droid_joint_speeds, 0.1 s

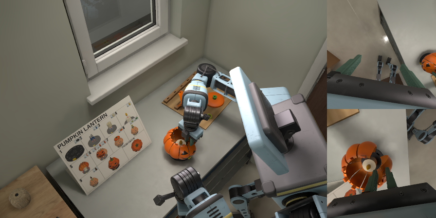R joints 120 50 -79 125 -86 99 34, 418 -202 144, 0 0 -100, -67 75 0, 22. L joints 152 37 -95 96 -65 101 -119, 494 179 307, 0 0 -100, 0 -100 0, 110. Torso joints 335. Base. Camera 574 527 1262, -3 -64 -77, -100 5 -1

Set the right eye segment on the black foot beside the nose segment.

[0.02, -0.01, 0.02, -0.02, 0.04, 0.03, 0.00, 0.80, 0.00, -0.01, 0.00, -0.01, 0.00, 0.00, 0.00, 0.00, 0.000, 0.000, 0.000, 0.00]
